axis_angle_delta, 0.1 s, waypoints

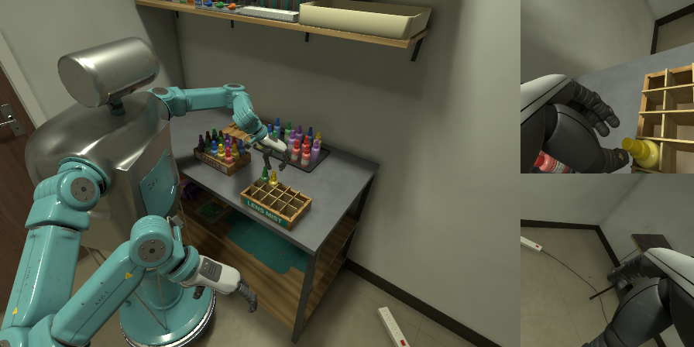R 439 -348 187, 0 0 -100, 100 0 0, 96, tips 15 -12 123, 21 106 124, 4 106 125. L 500 189 142, 1 0 -100, -98 -20 -1, 26, tips 14 -26 124, 24 -67 126, 6 -67 126. Base. Camera 548 -621 752, -10 78 -62, 99 14 1

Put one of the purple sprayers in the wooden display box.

right position: 0.0 0.0 -0.1; rotation: -0.66 0.74 -0.09 0.2
left position: 4.0 6.3 2.0; gripper: 2.7; thumb: 0.1 0.0 0.0; index: 0.0 0.0 0.0; middle: 0.0 -0.1 0.0
base: 0.0 0.0 0.0
